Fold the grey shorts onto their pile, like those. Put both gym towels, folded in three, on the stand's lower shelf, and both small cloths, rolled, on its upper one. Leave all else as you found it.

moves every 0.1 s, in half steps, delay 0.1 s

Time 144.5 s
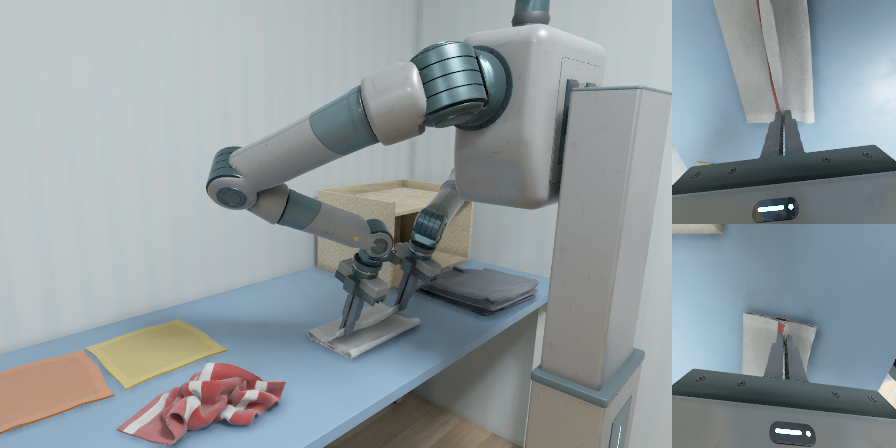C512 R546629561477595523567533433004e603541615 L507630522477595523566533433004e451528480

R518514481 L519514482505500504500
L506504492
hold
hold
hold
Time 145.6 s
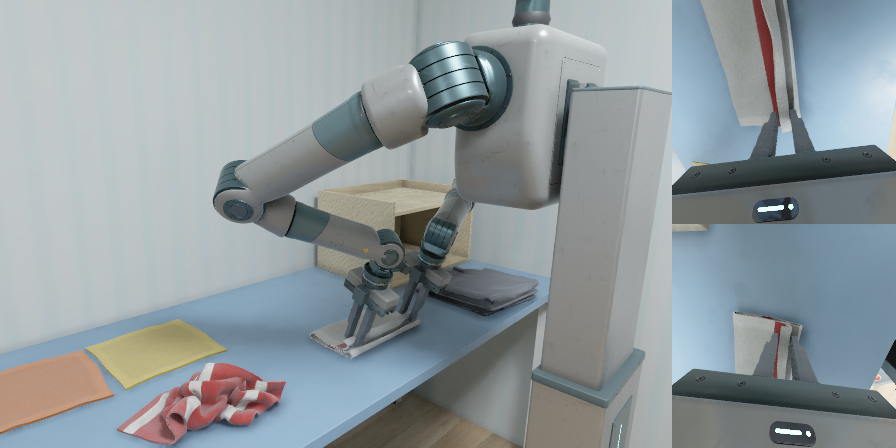C512 R550633557476594524566534433022e605546612 L511633519476594524566534433022e454535479

R528498471486500486503 L528496471486500486503
R533494465482500483500e498486509 L535492466482500483500
R535488466481500482511 L535488466481500482511
R527480473484500485500 L527482473485500483500
R519474482487500487511 L518474481487500487511e486470504
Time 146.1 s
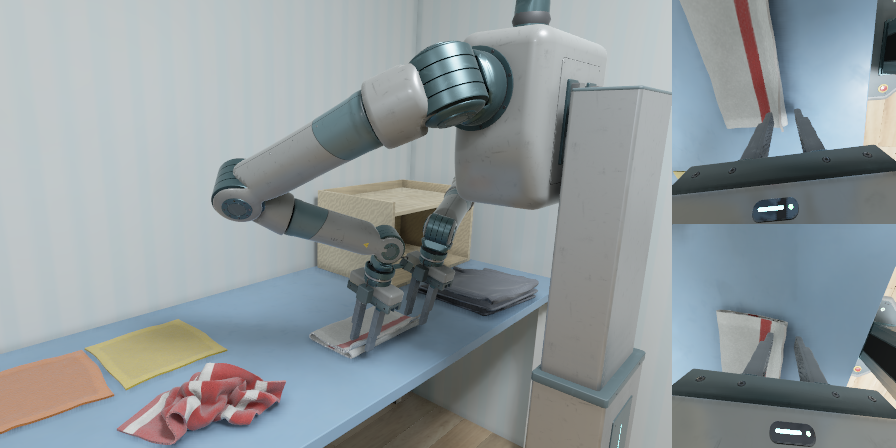C512 R555632552485598515569521431039e605545613 L516632513484598515569522431039e453533479

R510466490490500490500 L512468489490500490500e484464508
R508464493492500491500 L508464493492500491500
R504474495 L505474497
L502484497495500496500
R501494498
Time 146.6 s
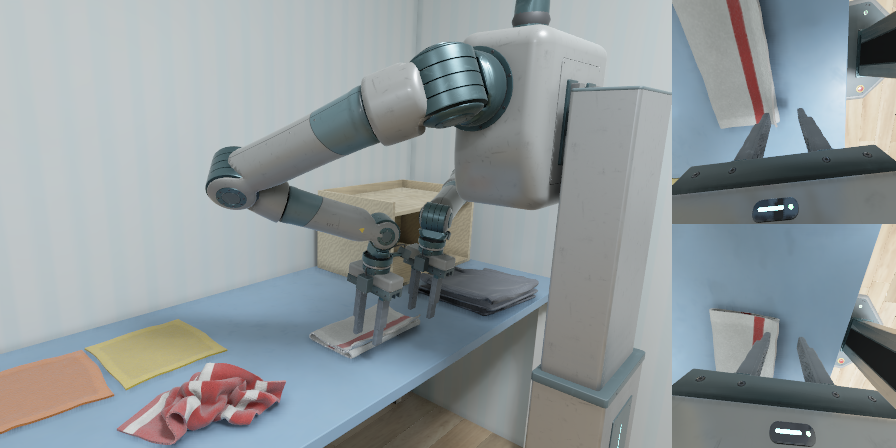C512 R557626549493599508570511429050e604541615 L519626511492599508570511429050e450527480

hold
hold
hold
R475498483 L484476485
R451496468502500501503 L468454469498500499500
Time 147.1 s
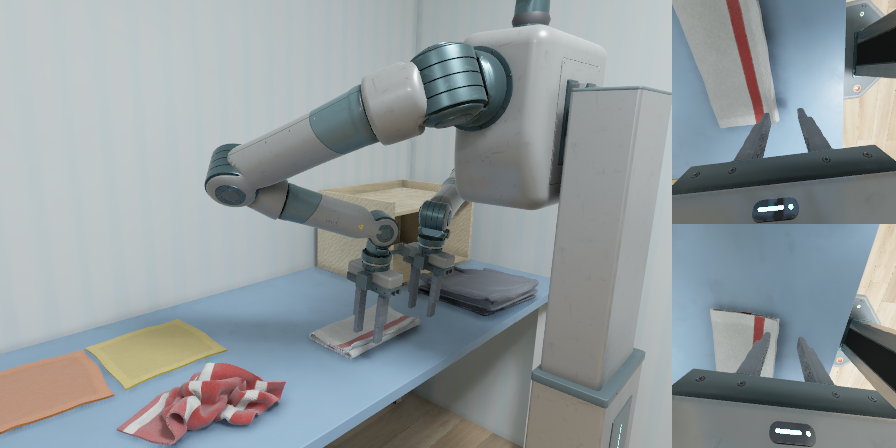C512 R557626549493599507570510429050e604540615 L519626511493600507570510429050e450527480

R433494456 L452438457
R428494453 L449434452497500498500e453448414
R434496455502500501500 L446434452497500498500e457450404
R442498461 L445436453497500498500e459442404
R451502468 L438438458e463428409
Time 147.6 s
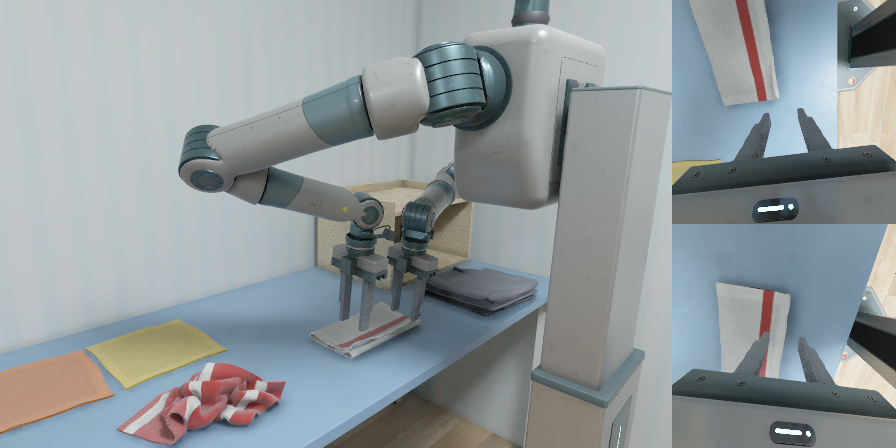C512 R544625541493599508570511430053e591543609 L509613502494600505570508429050e442518467

R460504476 L436442459e467422410
R470506483 L432444461
R476508488 L430446462e481438393
R479508488 L428446465e488448380
R480508489 L428448465
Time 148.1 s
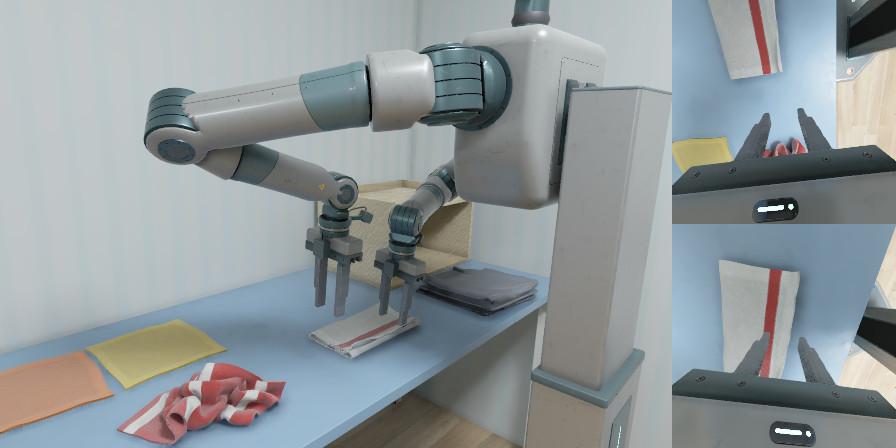C512 R536626537492599508570511430053e583545604 L494602494495600505570507429050e436503447

R482508491 L426448464
R483508492 L432452466
R488506496 L452464477
hold
hold
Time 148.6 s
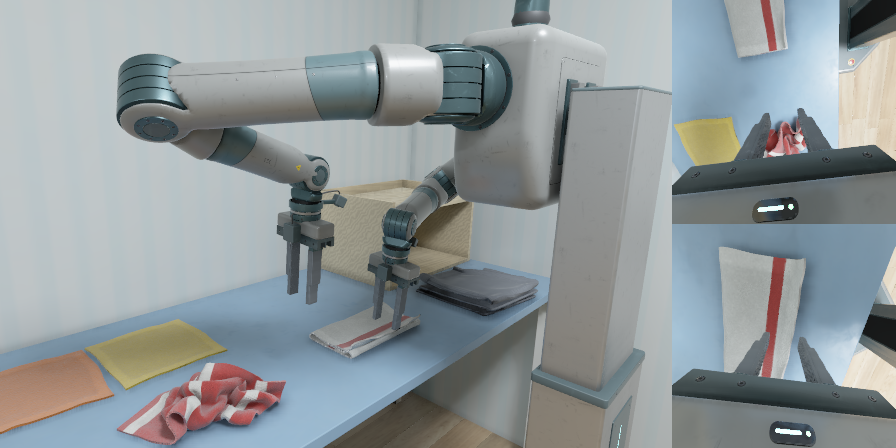C512 R532628535492599509570511430053e580546601 L481593488495600505570507429050e436493424

hold
hold
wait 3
R503496500 L503498500
Re491502505 L503496500e500502497
Re489510507 Le499508494
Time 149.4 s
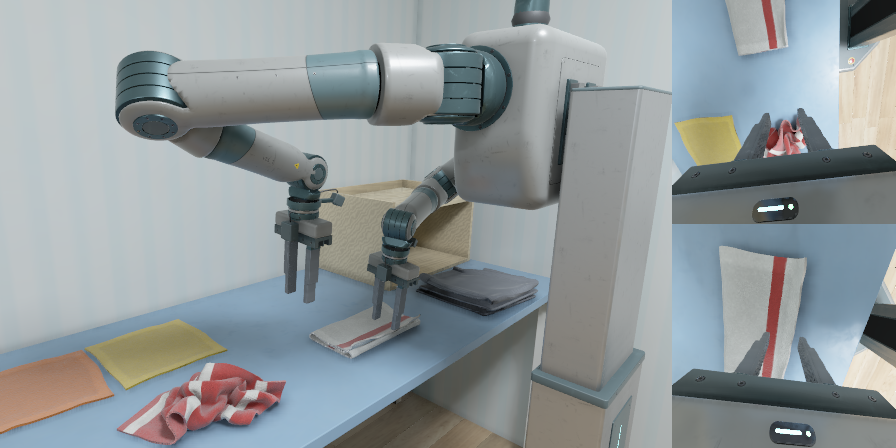C512 R532628535492599508570511430053e580546601 L480592487495600505570507429050e436492423

Re488518508 Le501514493
R501498498e490520510 L503498500e502516491
Re491520508 Le501516493
R503500500
Re495510503 Le501508498
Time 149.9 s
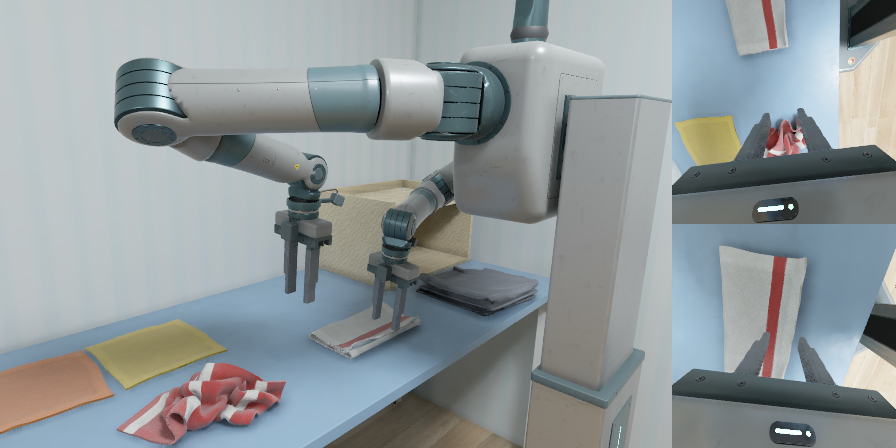C512 R532628535492599508570512430053e578549603 L480592487495600505570507429050e436495421

L502498501
hold
hold
hold
R502510501
